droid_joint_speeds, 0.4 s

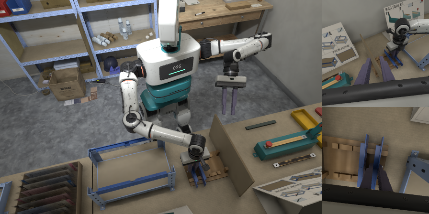R joints 80 19 -83 67 -100 89 58, 562 -117 882, 0 0 -100, -18 -98 0, 16. L joints 113 54 -89 129 -105 62 53, 488 91 1153, 66 -40 -64, -52 -86 1, 28. Torso joints 373. Base. Camera 877 -399 1835, -61 25 -75, 41 91 -4

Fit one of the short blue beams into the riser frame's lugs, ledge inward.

[0.23, 0.01, 0.06, 0.05, 0.14, 0.26, -0.41, 1.00, 0.00, 0.00, 0.00, 0.00, 0.00, 0.00, 0.00, 0.78, 0.000, 0.000, 0.000, 0.000]
